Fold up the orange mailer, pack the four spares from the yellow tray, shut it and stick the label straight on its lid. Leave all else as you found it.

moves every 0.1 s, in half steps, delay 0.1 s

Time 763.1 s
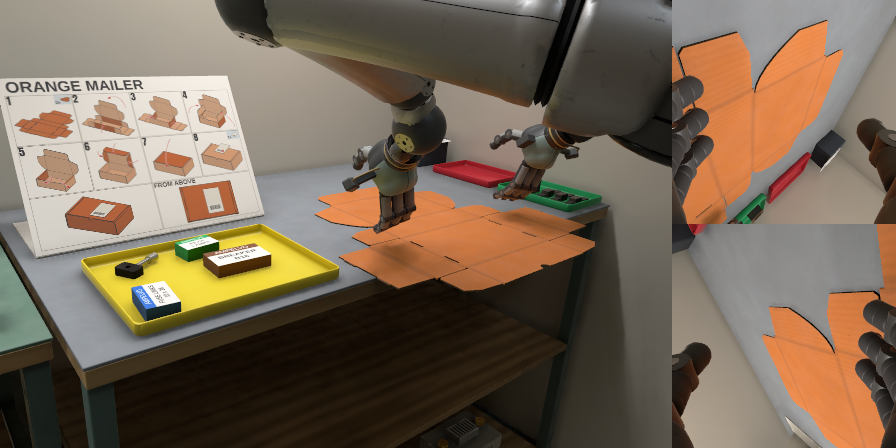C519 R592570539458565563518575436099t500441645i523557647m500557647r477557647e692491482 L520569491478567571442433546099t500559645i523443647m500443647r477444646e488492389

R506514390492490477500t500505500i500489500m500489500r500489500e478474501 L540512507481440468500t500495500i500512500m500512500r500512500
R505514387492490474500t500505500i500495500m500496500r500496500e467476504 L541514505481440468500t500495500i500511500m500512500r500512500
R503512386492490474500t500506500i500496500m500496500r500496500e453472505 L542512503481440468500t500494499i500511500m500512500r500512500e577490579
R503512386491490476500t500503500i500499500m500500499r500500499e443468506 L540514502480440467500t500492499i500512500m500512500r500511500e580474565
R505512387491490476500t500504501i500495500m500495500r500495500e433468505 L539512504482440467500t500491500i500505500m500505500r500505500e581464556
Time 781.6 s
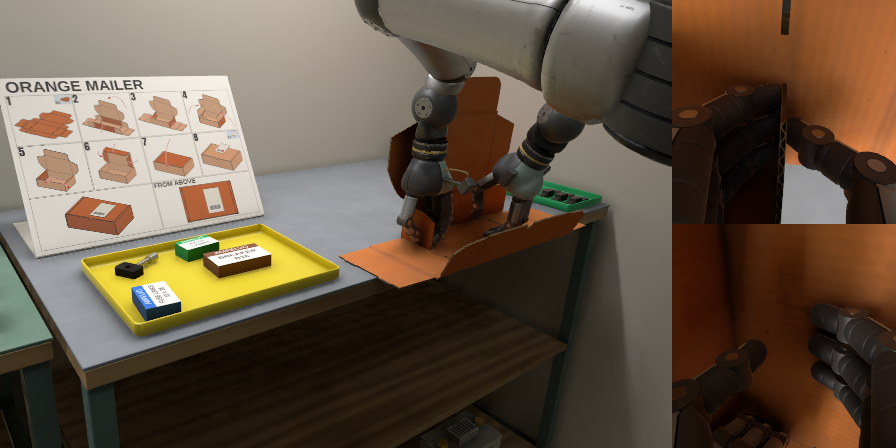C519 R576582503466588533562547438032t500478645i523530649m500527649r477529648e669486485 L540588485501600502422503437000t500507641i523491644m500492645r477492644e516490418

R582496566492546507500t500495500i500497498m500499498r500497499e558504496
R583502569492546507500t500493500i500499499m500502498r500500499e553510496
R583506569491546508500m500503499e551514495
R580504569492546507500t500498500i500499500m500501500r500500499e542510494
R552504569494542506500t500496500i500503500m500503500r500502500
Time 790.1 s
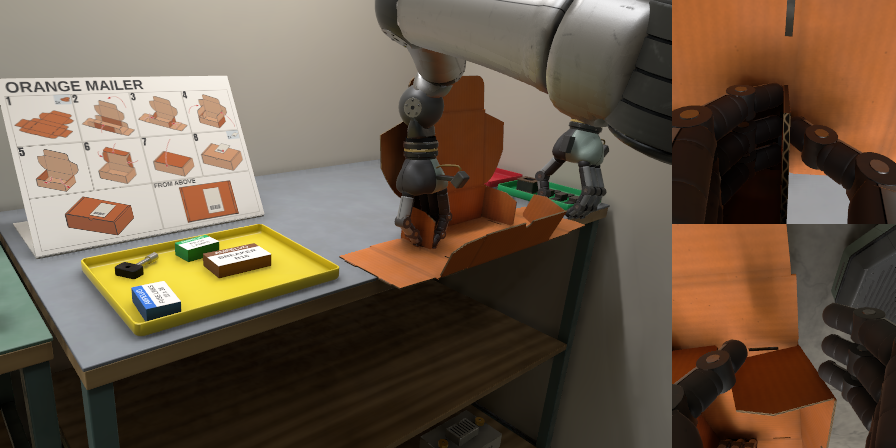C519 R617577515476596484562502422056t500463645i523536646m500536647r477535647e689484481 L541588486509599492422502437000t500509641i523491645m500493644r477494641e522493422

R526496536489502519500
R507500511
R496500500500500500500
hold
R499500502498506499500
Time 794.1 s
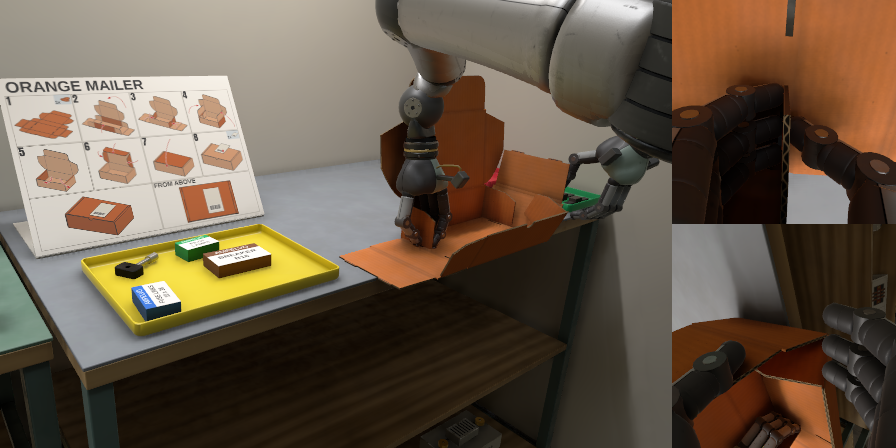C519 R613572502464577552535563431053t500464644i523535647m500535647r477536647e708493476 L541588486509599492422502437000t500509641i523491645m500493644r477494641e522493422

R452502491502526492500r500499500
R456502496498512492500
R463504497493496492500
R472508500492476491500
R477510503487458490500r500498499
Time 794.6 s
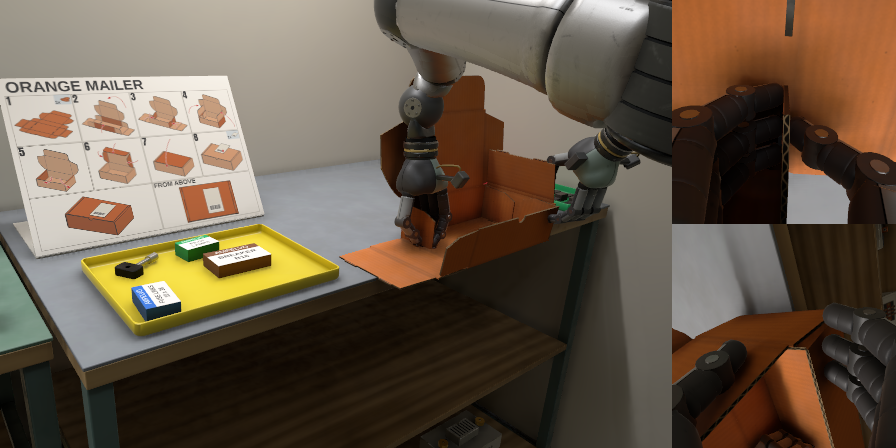C519 R604573500472581552539559430053t500464645i523535647m500535647r477536647e690488482 L541588486509599492422502437000t500509641i523491645m500493644r477494641e522493422

R484510504485440487500t500499500r500497499
R489510507484428484500e551512483
R494508510485422478500r500499500e527498490
R497506512490420473500e493488500
R496506511493426473500r500501500e467482509
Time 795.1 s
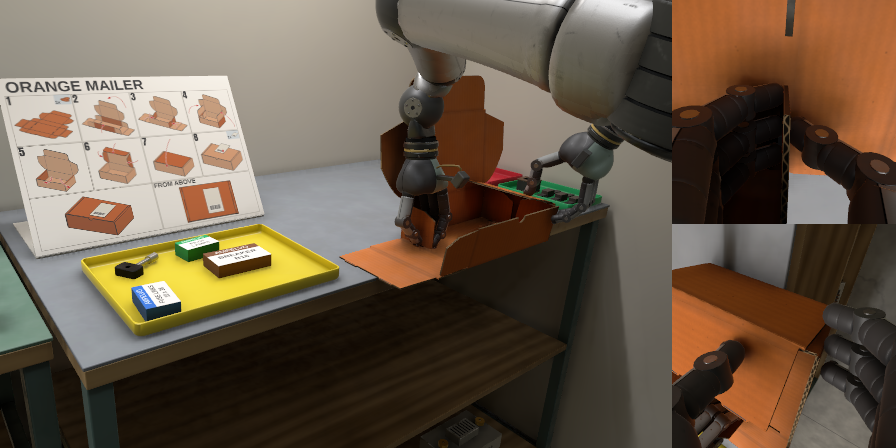C519 R602574502463590524580544459056t500463645i523535647m500536647r477534646e699489479 L541588486509599492423502437000t500509641i523491645m500493644r477494641e522493422

R490508513495434472500i500499500m500498499r500499500e445476515
R482512511498450476500t500502500m500499500
R479516509499468478500t500507499i500496499m500496499r500497500
R481522505499482474500t500515497i500492499m500493499r500492499
R487524502498494467500t500524494i500488498m500488498r500487498
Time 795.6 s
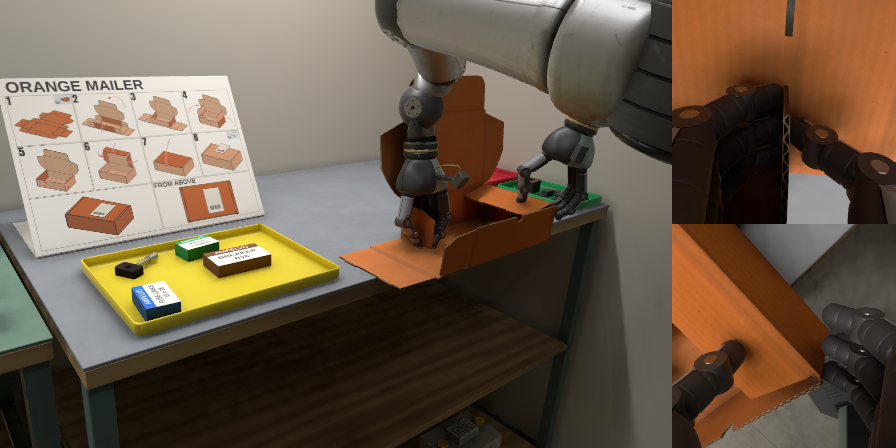C519 R599576504476597507597524502050t500466644i523533646m500533646r477534646e682484483 L541588486509599492422502437000t500509641i523491645m500493644r477494641e522493422

R491526499499500462500t500522494i500489498m500489498r500486498
R494528499500502461500t500516496i500491499m500490499r500484498
R496528500502498464500t500513497i500492499m500488498r500481497
R497530498501488470500t500506500
R499528490501460482500t500501501i500497500m500493499r500490499
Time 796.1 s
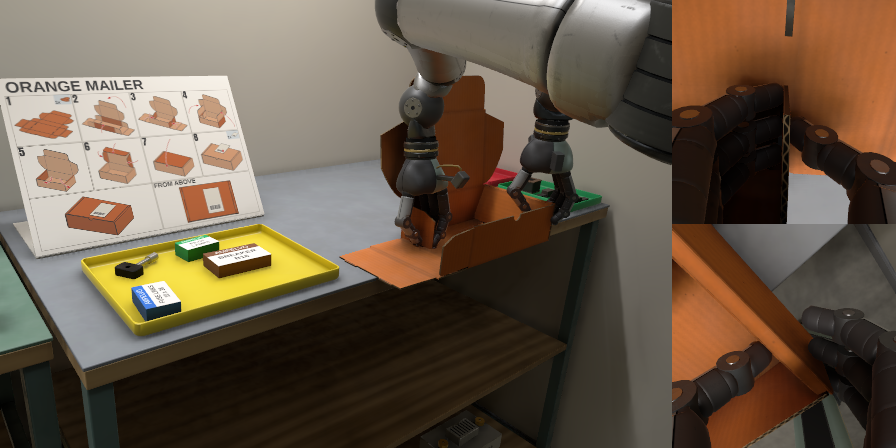C519 R599581504510599508599489509022t500484640i523518644m500523645r477525645e657481483 L541588486509599493422503437000t500509641i523491645m500493644r477494641e522493422

R503528488502432492500i500500501m500495500r500493500
R501526494503424495500t500501501m500494500r500497501
R497520501501432494500t500499501i500501501m500495500r500502501
R495514504500458496500t500498502i500500501m500496500r500504502
R494512506501484498500t500497502i500499500m500497500r500507502
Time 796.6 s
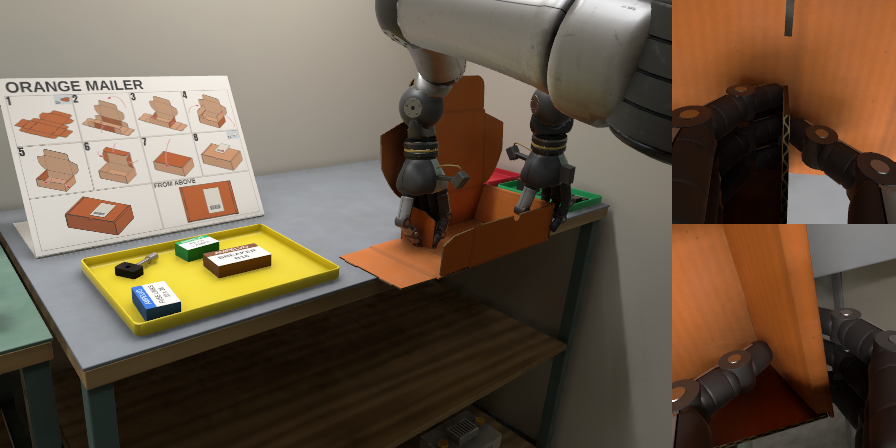C519 R600585502510598516578483560023t500482642i523522646m500523646r477518645e657479482 L541588486509599493422503437000t500509641i523491645m500493644r477494641e522493422

R495510504t500497502m500498500r500506502e494498499
Rt500497501
Rt500497501i500498500m500501501r500498500
Rt500499500i500496499m500500501r500497499
R492506509500500500500t500509497i500492498m500496499r500493498
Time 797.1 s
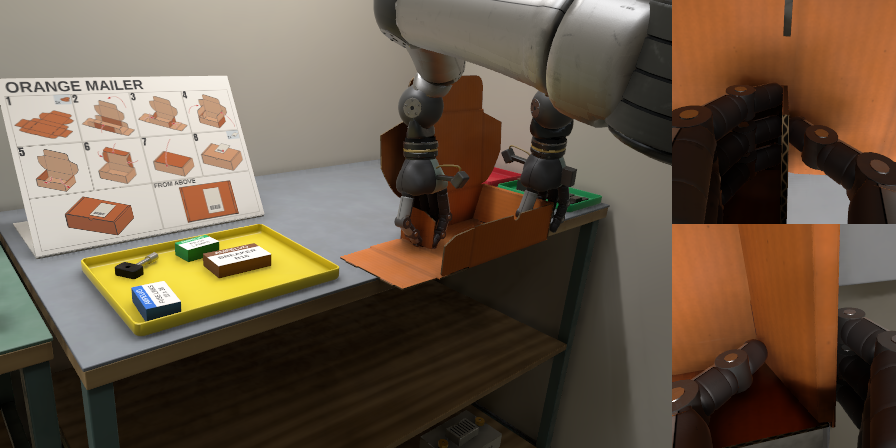C519 R600586503509598517576482562028t500478644i523523647m500524647r477523647e656479482 L541588486510599493423503437000t500509641i523491645m500493644r477494641e522493422

R488506516501498498500t500518492i500488496m500488496r500489497
R489506515t500525488i500485495m500484494r500486496
R492504507t500523489i500485495m500485495
Ri500485496r500485496
Rt500518492i500484495m500486496r500485496
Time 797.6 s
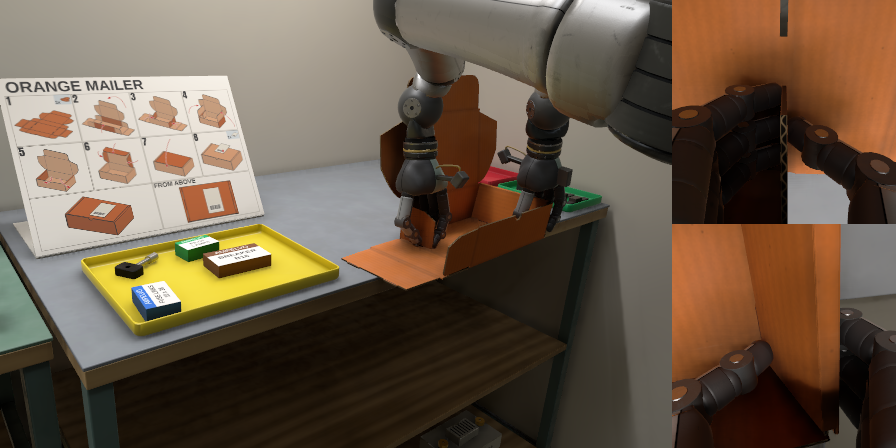C519 R599587505510598518575481563015t500487641i523519645m500520646r477520646e654479482 L540588486510599492423503437000t500509641i523490645m500493644r477495641e522493422

R493502500493500508500i500484495m500486496r500485496
R495502501487498515500i500484495m500486496r500485496
R496502502484498521500t500512494i500485495m500487496r500486496
R498504503483498522500t500512494i500486495m500488496r500487496
R498504503480498523500m500489497
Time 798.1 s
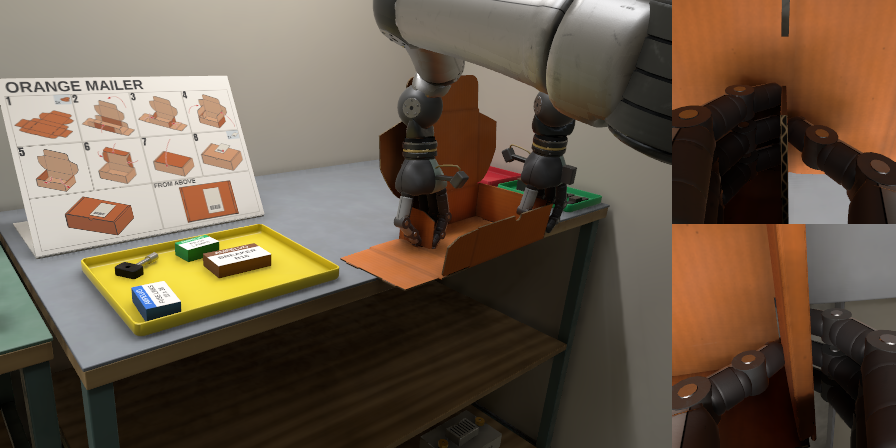C519 R600586506498600508576496565004t500492640i523513644m500514645r477514645e665481483 L540588486510599492423503436000t500509641i523490645m500493644r477495641e522493422

R498504503476498525500t500514493r500489497
R500504504477498528500t500515492i500488496m500491497r500490497
R500504504478500526500
R500504504479500525500
R500502504480498523500t500518490m500492498r500491498
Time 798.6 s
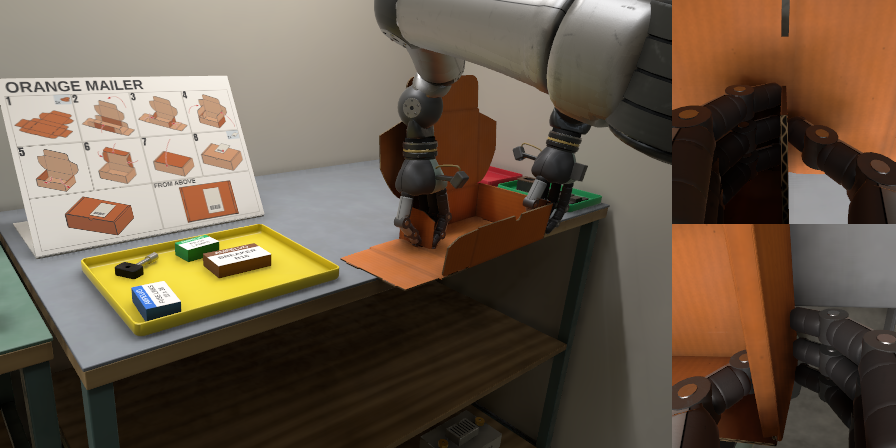C519 R601586507478597490573523565005t500490642i523512644m500512645r477513645e680487484 L540588486509599492423502437000t500509641i523490645m500493644r477495641e522493422

R498502503487498515500
Rt500520488i500490496m500494498r500493498
hold
hold
R497500501500500500500
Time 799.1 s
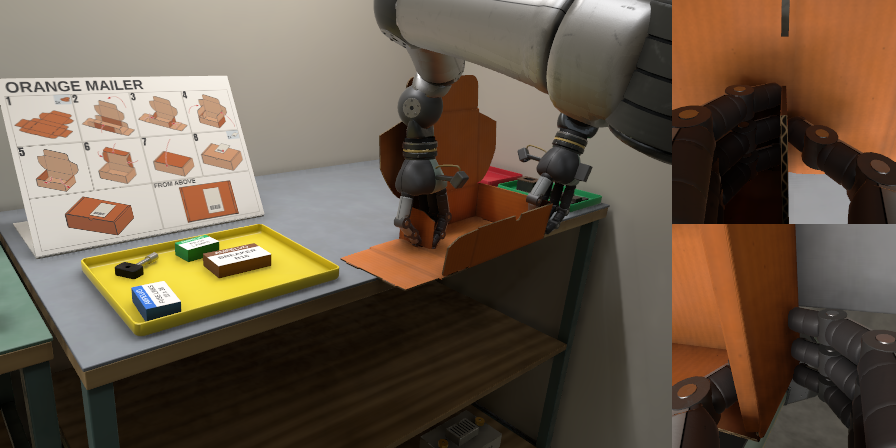C519 R601586507471594483570533564006t500489643i523511644m500512645r477512645e683489484 L540588486510599492423503437000t500509641i523490645m500493644r477495641e522493422

hold
Rt500521487m500495499
hold
R497500501501502498500t500514492i500494498m500497500r500496499
R494502499511504485500t500503499i500498500m500499500r500499500
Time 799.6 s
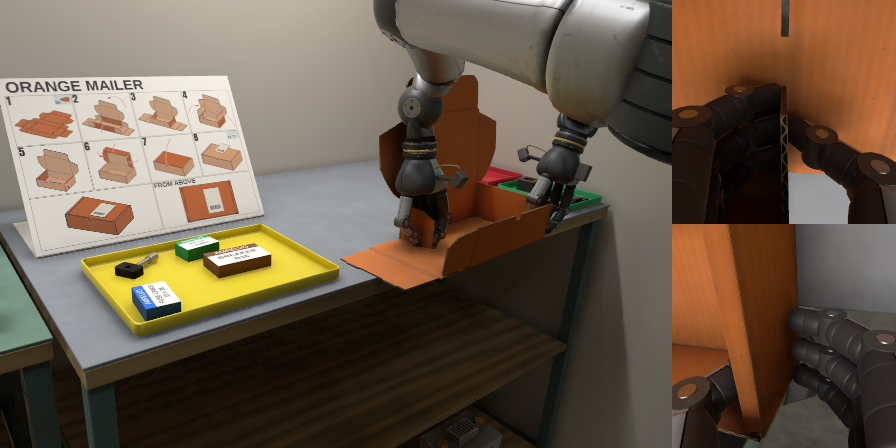C519 R601586507472595484570531564006t500489643i523511644m500512645r477512645e682489484 L540588486510599492423502437000t500509641i523490645m500493644r477495641e522493422

R492502498523504476500t500499500i500501500m500500499r500501500
R491502499528504479500m500501500
R492502502529504486500t500499500i500501500r500501500
R494502503529502494500t500499500i500501500m500501500r500501500
R491502508530502501500t500496500i500504500m500504500r500503500
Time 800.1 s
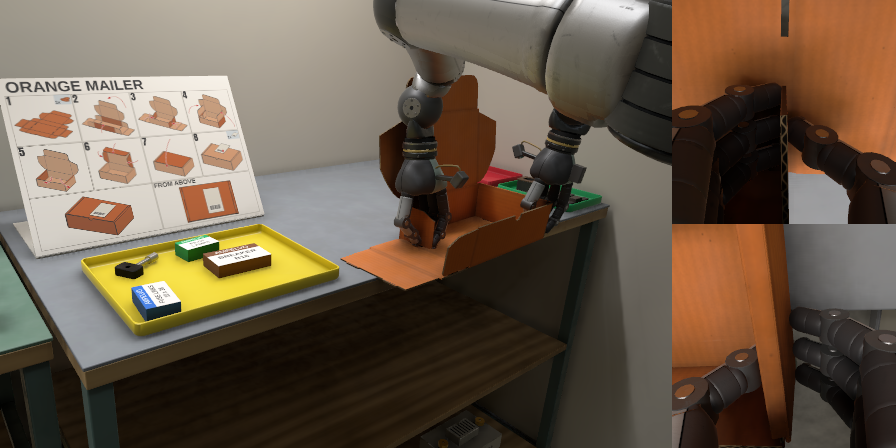C519 R600586507486599510575504566009t500487643i523513645m500514645r477514645e675484484 L540588486510599492423502437000t500509641i523490645m500493644r477495641e522493422

R479494525533504515500t500495500
R468488539535504527500t500498500i500501500m500501500r500501500
R466486543536502530500t500497501i500502501m500502501r500502501
R467488541538502531500t500496502i500504502m500503501r500503501
R469492533538500531500t500499501i500503502m500501501r500501501
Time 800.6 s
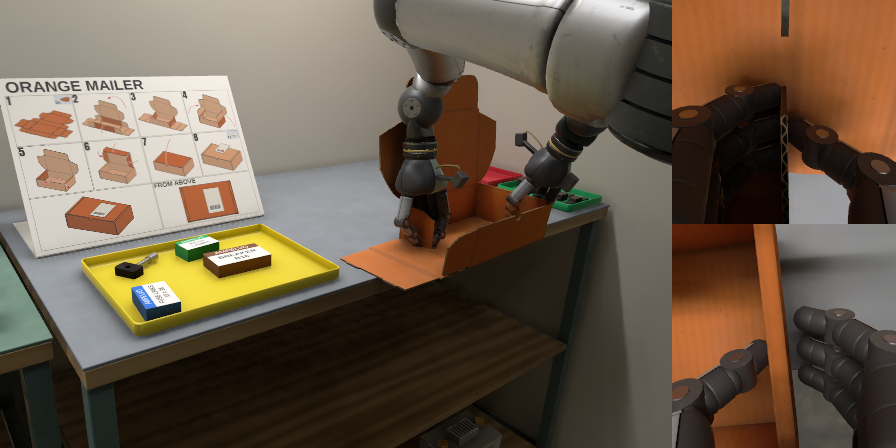C519 R592583517466585541577500564018t500482644i523517645m500517646r477517646e683487484 L540588486510599492423502437000t500509641i523490645m500493644r477495641e522493422

R475494527536500530500t500499501i500501501m500500501e536530498
R480498523531500527500m500500501e532532497
R486502517525500521500t500507498i500496499m500497499r500496499
R494512510515500511500t500501500i500498500m500498500r500499500
R496518502t500503501i500496500m500495500r500496500
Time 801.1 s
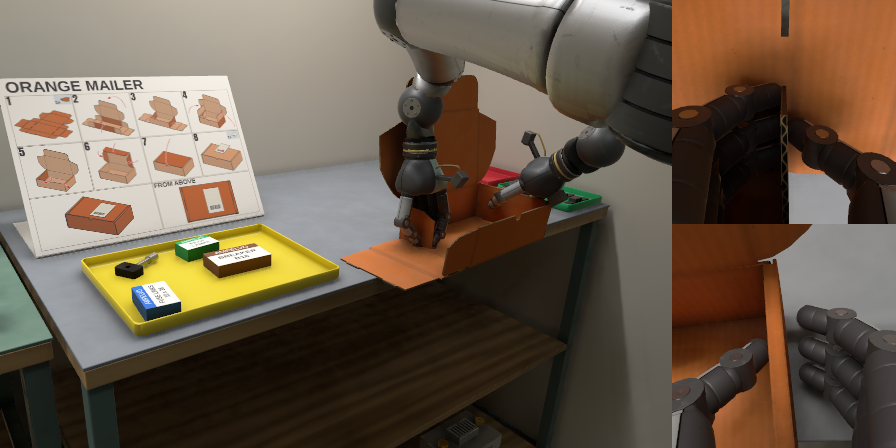C519 R587583523450563559577501564015t500484644i523516646m500516646r477516646e689495483 L540588486510599492423502437000t500509641i523490645m500493644r477495641e522493422

R497522501t500497501i500496500
R499524502i500496500m500495500r500496500
R499524502t500498500i500496500m500495500r500496500
Ri500496500m500495500r500496500
Ri500496500m500495500r500496500
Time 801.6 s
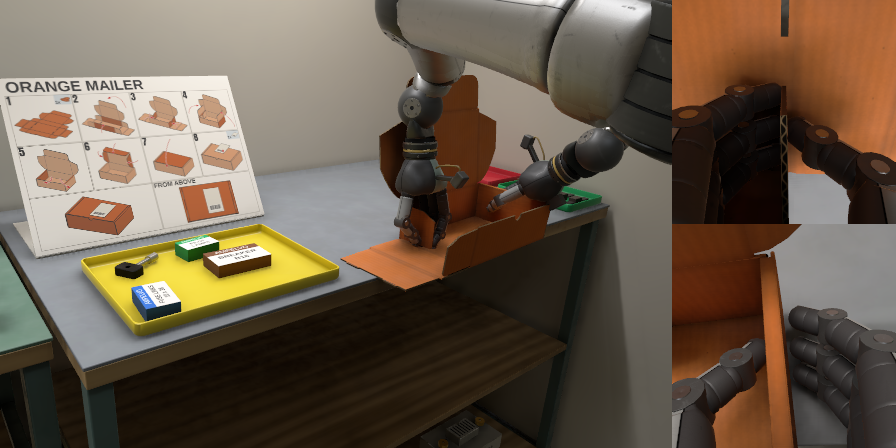C519 R587584523451565558577501564012t500481645i523511646m500510647r477512646e688495484 L540588486509599492423503437000t500509641i523490645m500493644r477495641e522493422

Ri500496500m500495500r500496500
R497518501i500496500m500495500r500496500
Ri500496500m500500499r500495500
R499502502500500500500t500502500i500499500m500498499r500499500
Rt500512495i500495497m500493496r500494497
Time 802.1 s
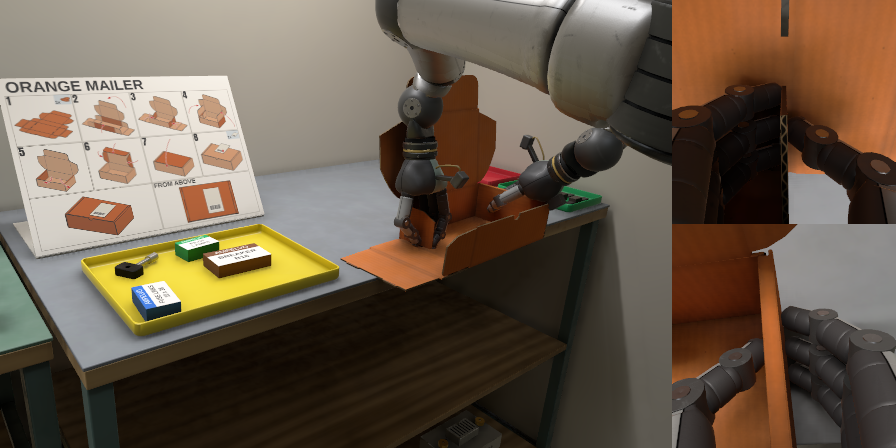C519 R587584523453567557578501563009t500481645i523507647m500508647r477508647e687495484 L540588486509599492423502437000t500509641i523490645m500493644r477495641e522493422

Rt500522490i500491495m500488495r500490495
Rt500526487i500488494m500485493r500487493
Rt500524488
R498500499500500500500r500487494
hold
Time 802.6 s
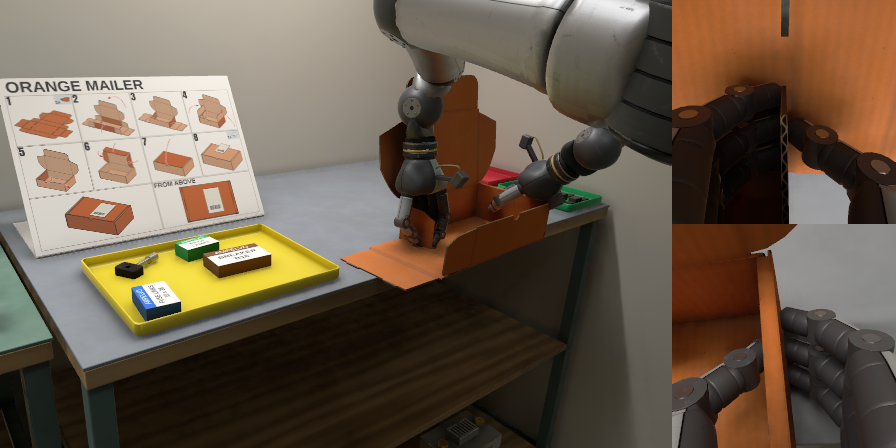C519 R587584523453567557578501563004t500485644i523505645m500506646r477507646e687495484 L540588486510599492423502437000t500509641i523490645m500493644r477495641e522493422

R497500501
hold
Rt500516493i500493497m500490496r500491496 Lt500492498i500505498m500502500r500499503
Rt500504498i500498499m500498499r500498499 Lt500484493i500509496m500506498r500504501
Rt500499500i500501500m500501500r500501500 Lt500481491i500511495m500508497r500505500
hold
Rt500499500i500501500m500501500r500501500
Ri500501500
Rt500497500i500504500m500504500r500504500
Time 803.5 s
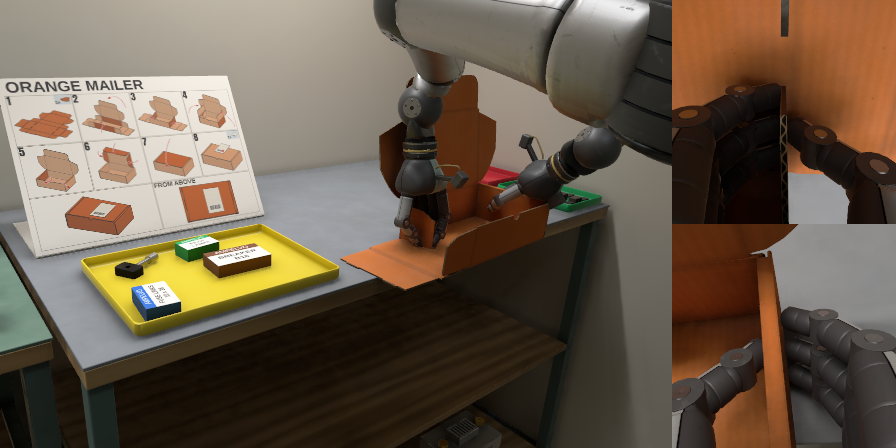C519 R587584523452567557578501563009t500482644i523508646m500508646r477509646e688495484 L540588486509599492423502437000t500508641i523491645m500493643r477495641e522493422

Rt500492500i500511500m500510500r500510500
Rt500486500i500515501m500515500r500514500
Rt500486500i500517501m500517500r500516500
Rt500487500i500516500m500516500r500515500
Ri500511500r500511500
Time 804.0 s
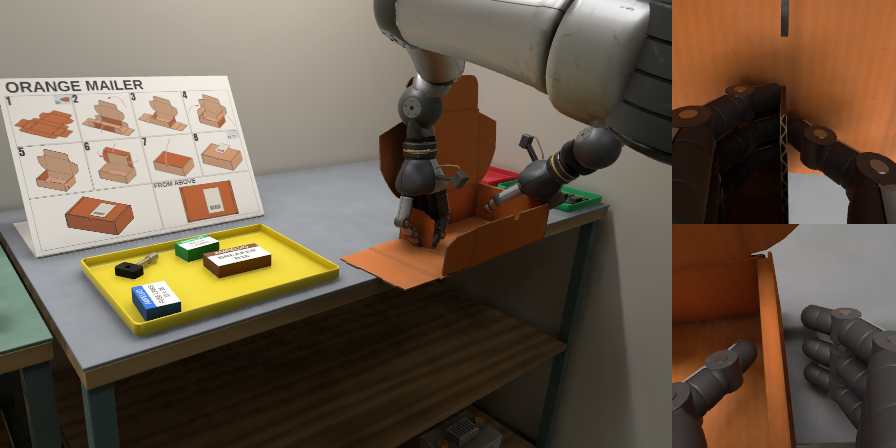C519 R587584523452567558578501563043t500467645i523527646m500527646r477527646e688495484 L540588486509599492423502437000t500508641i523491645m500493643r477495641e522493422

Ri500507500m500507500
Rt500499500
R496500502503498502500t500501500
R493490505508494507500t500502500
R488486505502492501500
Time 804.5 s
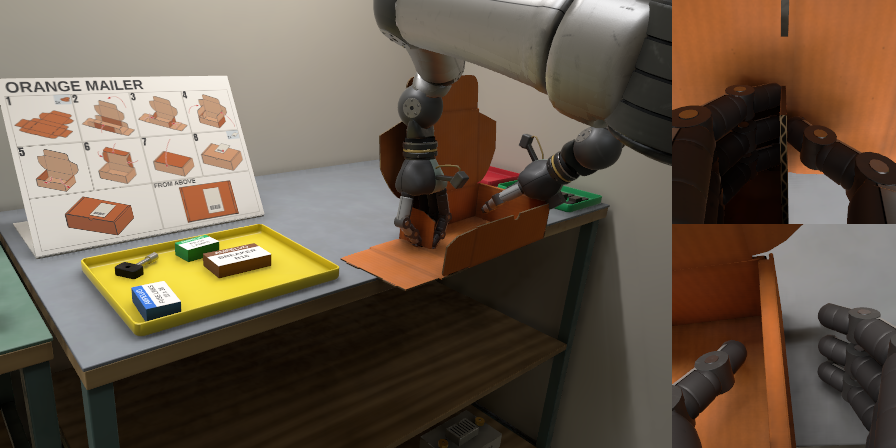C519 R586582524449564558576501565049t500465645i523532646m500532646r477532646e689495483 L540588486509599492423502437000t500508641i523491645m500493643r477495641e522493422

R492496498486496485500
R494506490473500471500
R498512487468502463500
R501510487469502461500
R503504483474504464500
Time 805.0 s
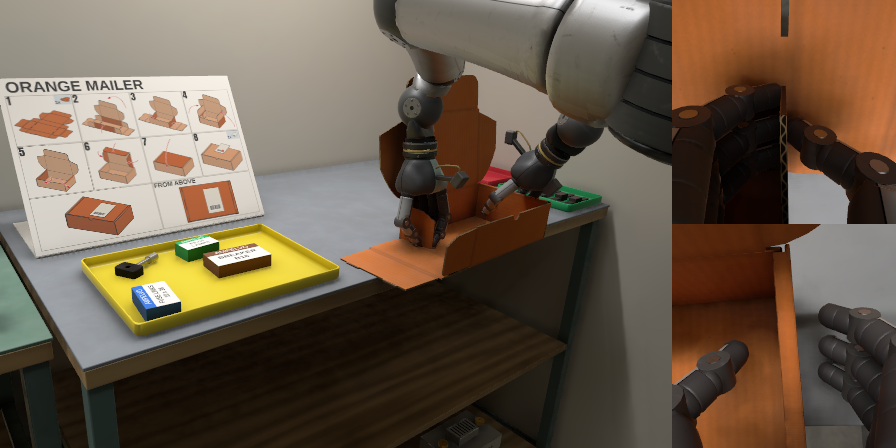C519 R586584521468586541575496566049t500466645i523532646m500532646r477532646e675488485 L540588486509599492423502437000t500508641i523491645m500493643r477495641e522493422

R505500480481504466500t500499500i500502500m500502500r500502500
R503498479482504467500
R502502480485504470500i500502500
R502514489
R501526498499500495500 L502536489494500499500t500488494i500507497m500505498r500504500
